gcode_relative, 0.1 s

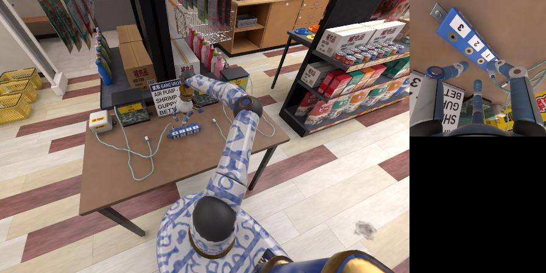R 544 -263 880, 10 19 -98, 7 98 20, 40, tips 0 -27 146, 24 14 147, -25 15 146. Camera -5 97 1518, 46 -45 -77, -70 -72 0

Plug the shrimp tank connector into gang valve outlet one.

G91 G1 X-5.4 Y-16.0 Z1.8 A-4.4 B-2.9 C4.9 S39.5
